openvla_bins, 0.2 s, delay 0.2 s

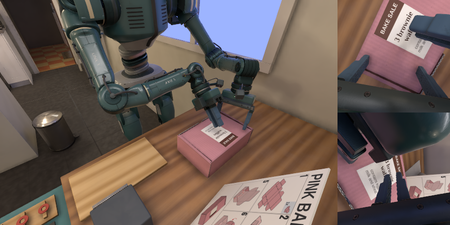R 181 40 582, 43 90 -4, 43 -24 -87, 12. L 247 35 631, -11 91 40, -79 -33 52, 100. Base. Camera 514, -3 -80 -60

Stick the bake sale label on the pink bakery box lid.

134 141 127 128 128 128 28 128 128 128 128 128 128 231 128 128 128
